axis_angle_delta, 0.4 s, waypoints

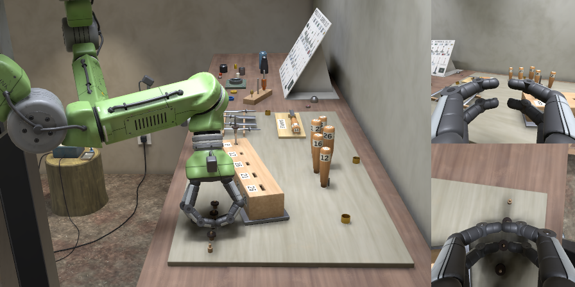R 401 -165 24, 7 -40 -91, -98 -18 0, 0, tips 18 -8 131, 18 5 131, -18 14 130, -18 -14 130. L 340 222 141, 97 25 -1, 25 -97 0, 13, tips 18 15 130, 18 -14 131, -18 -14 131, -18 15 131. Base. Camera 472 -993 535, -7 92 -38, 100 6 -3

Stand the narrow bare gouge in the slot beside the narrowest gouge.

right position: 0.0 0.0 1.2; thumb: 0.0 0.2 -0.1; index: 0.0 -0.4 -0.2; middle: 0.0 -0.3 -0.2; ring: 0.0 0.3 -0.1
left position: 0.0 0.0 0.0; gripper: 1.3; thumb: 0.0 0.0 0.0; index: 0.0 -0.1 0.0; middle: 0.0 -0.1 0.0; ring: 0.0 0.0 0.0
base: 0.0 0.0 0.0
